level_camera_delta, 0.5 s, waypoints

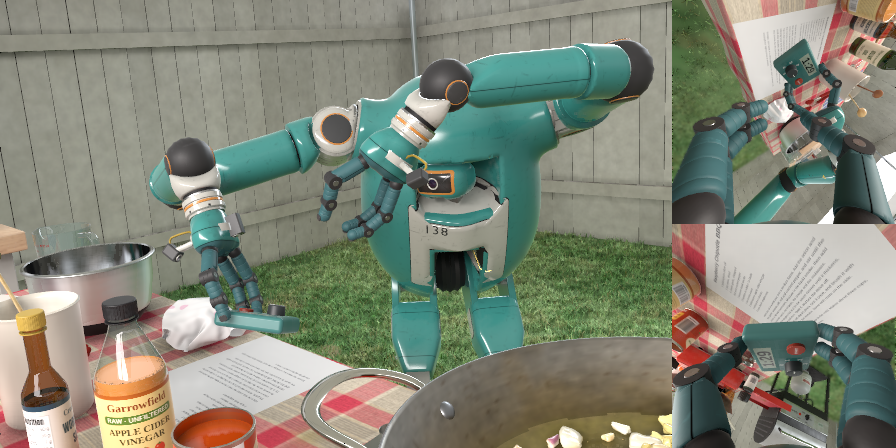R -166 303 909, 26 88 -39, 23 34 91, 74, tips 0 -49 145, 12 42 147, -12 42 147. L -10 190 936, -67 74 4, -65 -57 -50, 36, tips 0 27 146, 12 -25 147, -12 -26 147. Camera 401, -2 20 98, 100 9 0

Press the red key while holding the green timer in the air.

R473546498532506477485t500529496i500477497m500477497 L506495500500500500499t500500500i500500500m500500500
